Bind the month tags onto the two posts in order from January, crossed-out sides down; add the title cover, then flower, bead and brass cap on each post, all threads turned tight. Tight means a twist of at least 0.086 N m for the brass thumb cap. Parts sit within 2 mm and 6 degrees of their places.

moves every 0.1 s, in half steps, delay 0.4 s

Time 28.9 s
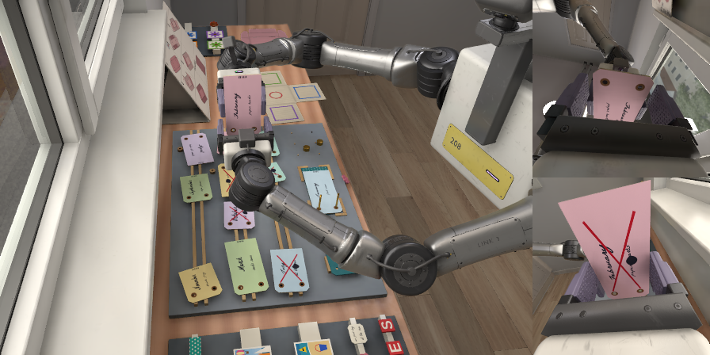C542 R493641461512509401401503488075e537659568 L493652463488491599401503489088e572680391

hold
hold
hold
hold
hold
hold
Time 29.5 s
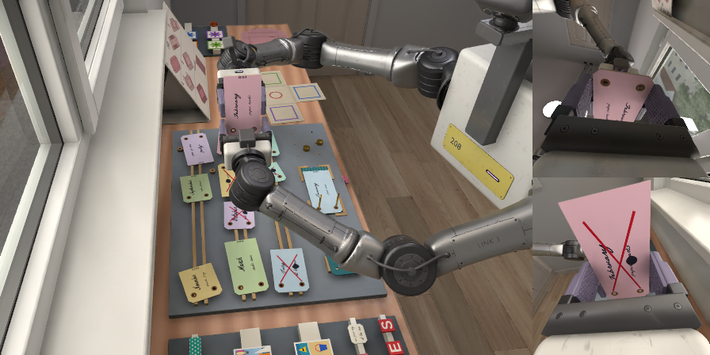C542 R493641461512509401401503488075e537659568 L493652463488491599401502489076e572680391

R500500500500500500513
hold
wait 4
R497498518 L508508488494498500500
R493494553 L521520466485498497500
R490502584507500502500 L542540466465500496500e519492418
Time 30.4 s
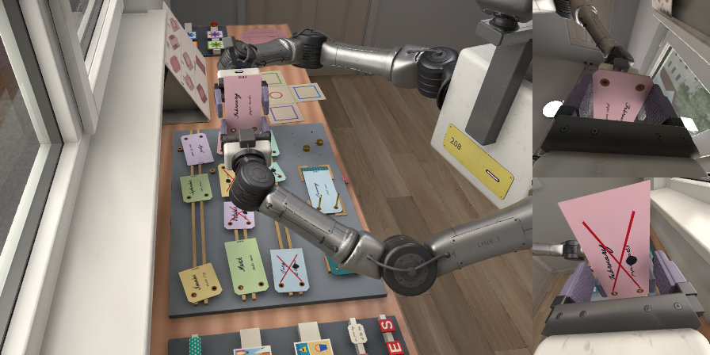C542 R493641461512509401401503488088e537659568 L493652463488491599401502489075e572680391

R488520603518500503500e538476554 L567562495441502492500e516468410
R487542605532500504500 L582574519424502491500
R488566600546500505500 L586578527420502492500
R488582591556498507500 L587578525418502491500
R489590588559498508500 L588578523418500491500
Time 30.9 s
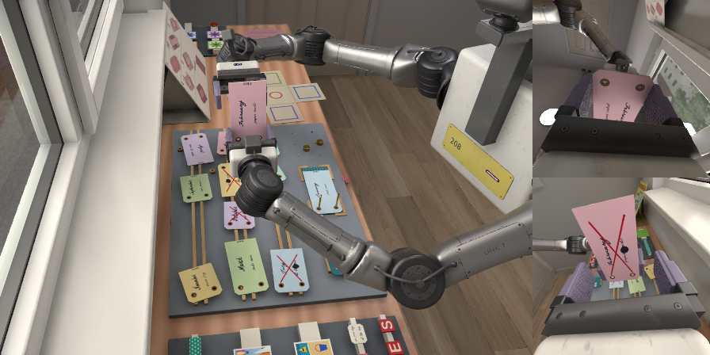C542 R491641473512513401401502488088e542657576 L499658459488509599401502487075e575678377

R488590591562500508500 L588576520418500491500e478404514
R488590594562500508500 L587574518418502491500
R490588593562498508500 L585570517418502491500
R490588593562498508500 L584568518421500491500
R488586594563500509500 L577570516433500492500
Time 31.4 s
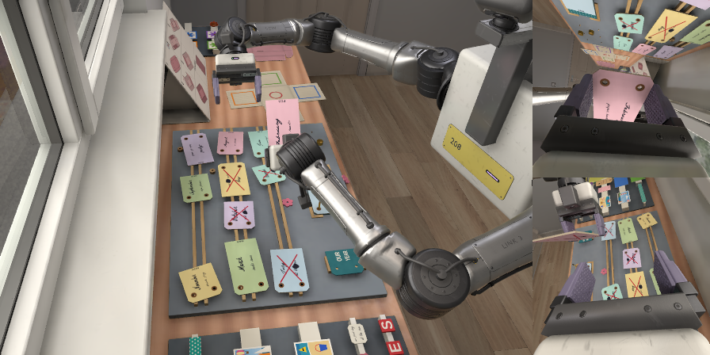C542 R488660499510554417401502489088e549652584 L521678465491572568401501486075e573658370

R488584594562500508500 L561574513452500493500
R488582591559498508500 L539566509472500495500e491504547
R490576584556498507500e501502502 L522550505
R492562570548500507500e500500500 L510530502
R493542551534500506500e500498500 L503514500500502500500
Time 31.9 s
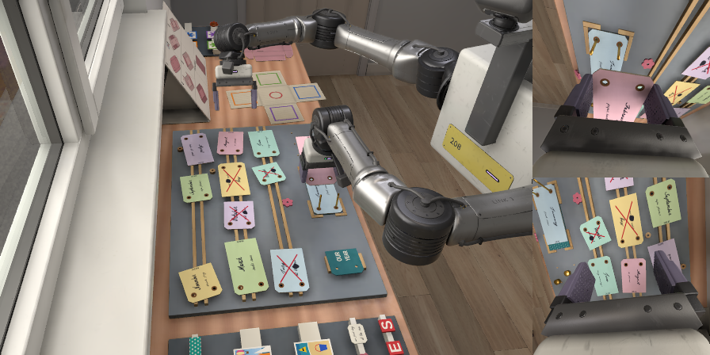C542 R485683523505591459401501489088e551651586 L543697470498600509401499487075e566645389

R495528531521498503500
R498510513 L498498501500500500500
hold
hold
hold
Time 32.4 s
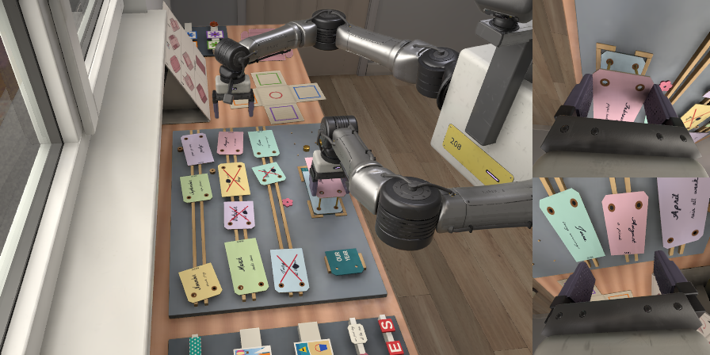C542 R483699541501600496401500489088e552652586 L547707470500600500401500487075e565646392

L500502500
L500504500
L500508500
L500510500
L500512500
L500512500
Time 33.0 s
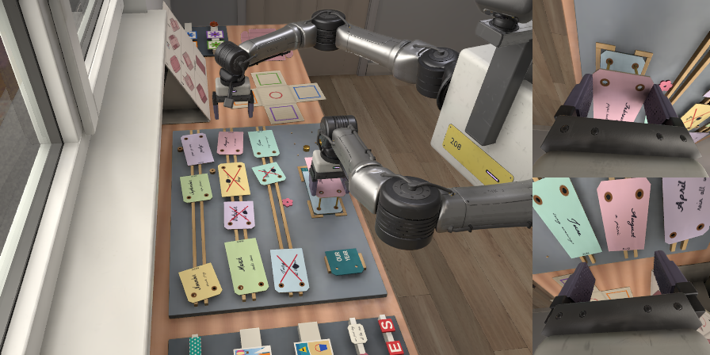C542 R483700543500600500401500488088e552652586 L547707471500600500401500487075e565646392

L500512500
L500512500
L500512500
L500510500
L500510500
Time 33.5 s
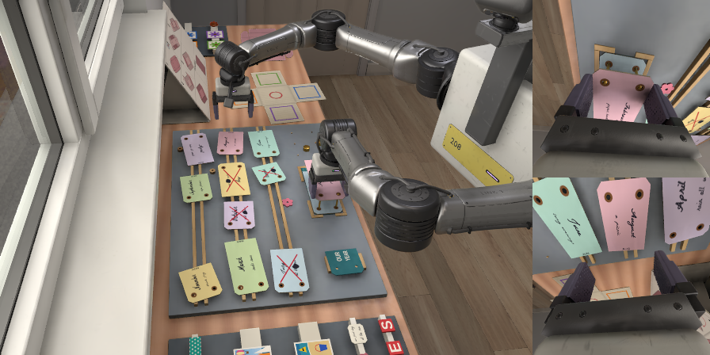C542 R483700543500600500401500488088e552652586 L547710471500600500401500487075e565648392

L500512500
L500512500
L500512500
L500512500
L500512500
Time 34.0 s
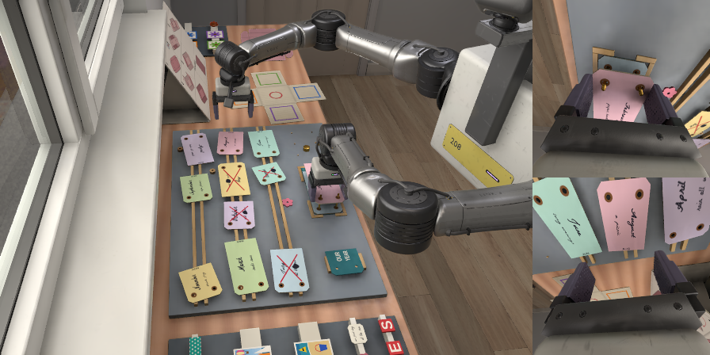C542 R483700543500600500401500488088e552652586 L547713471500600500401500487075e565650393

L500510500
L500510500
L500512500
L500512500
L500512500
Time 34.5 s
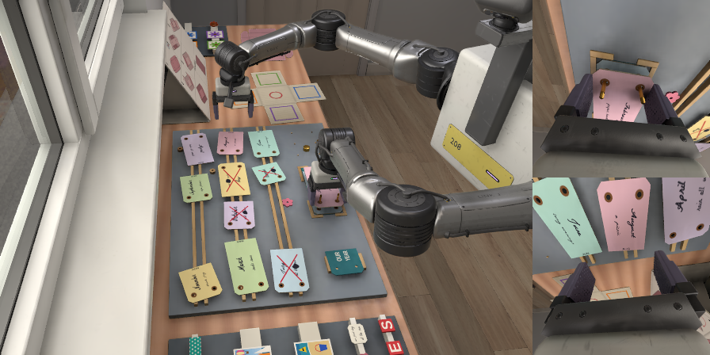C542 R483700543500600500401500488088e552652586 L547716471500600500401500487075e565652393

L500510500
L500508500
hold
L500502500
hold
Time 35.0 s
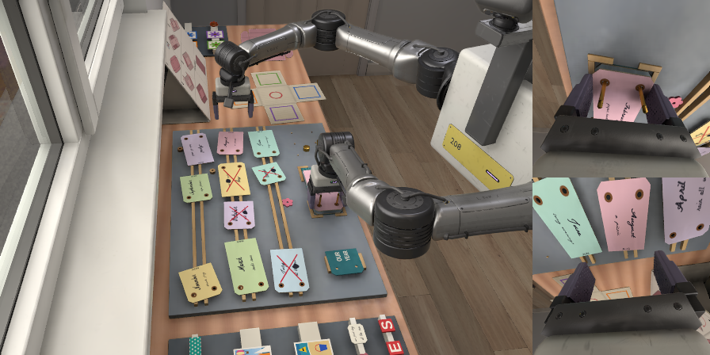C542 R483700543500600500401500488088e552652586 L547719471500600500401500487075e565654393

hold
L500500500500500500513
hold
hold
hold
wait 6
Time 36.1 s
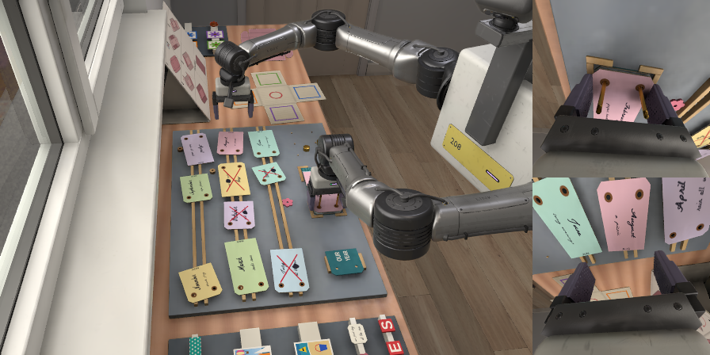C542 R483700543500600500401500488088e552652586 L547720471500600500401500487075e565654393

L500480500
L500446500
L490424488
L474424467
L454446442500498500500
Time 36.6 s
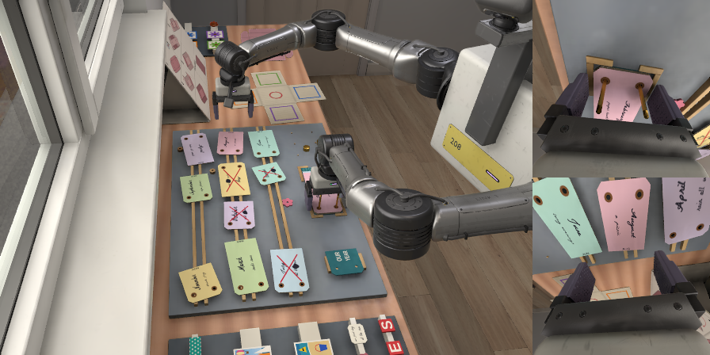C542 R483700543500600500401500488088e552652586 L547719471500600500401500487088e565654393

L439474423500496500500
L430494412500496500500e514492446
L426500408500496500500e514494451
L426500408500496500500
L426502408500496500500
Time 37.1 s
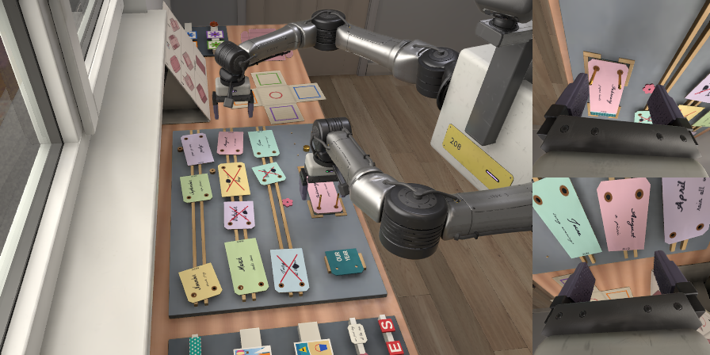C542 R483700543500600500401500488088e552652586 L538703460500600500401500486088e567646384

L428502409500496500500
L428500409500496500500
L428500409498496501500
L426504408498496501500e502502493
L430514415
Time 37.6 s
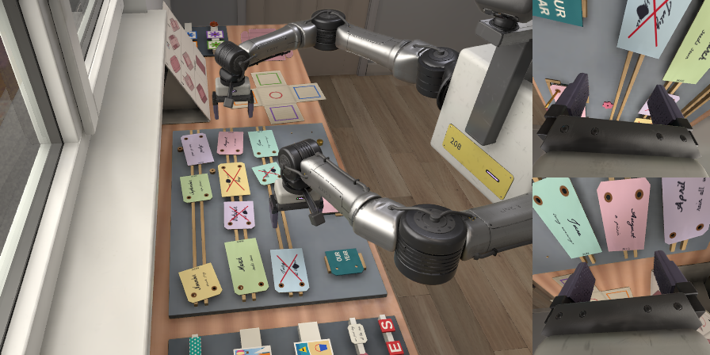C542 R483700543500600500401500488088e552652586 L519704436500600501402500482088e570646373

L438528424498496501500
L454540442
L470540465
L486528483
L495512494
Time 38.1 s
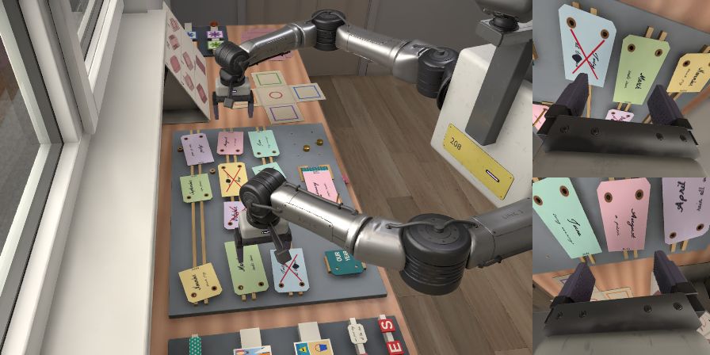C542 R483700542500600500401500488088e552652586 L501706413500600500402500479088e571649372

hold
hold
hold
hold
L503518503500500500492
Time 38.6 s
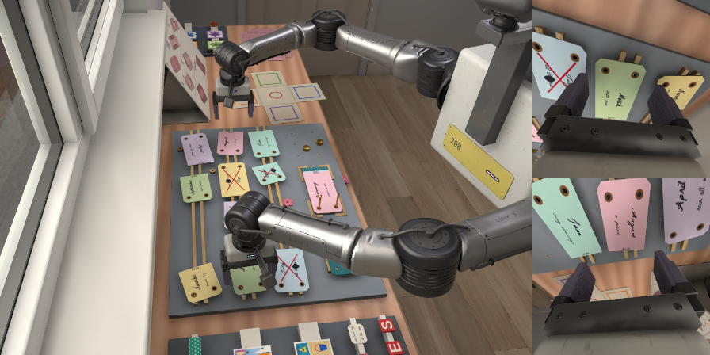C542 R483700543500600500401500488088e552652586 L497712407500600500402500479088e570653374

L504536505
L505540503502498499500
L503528500
L500516500
hold
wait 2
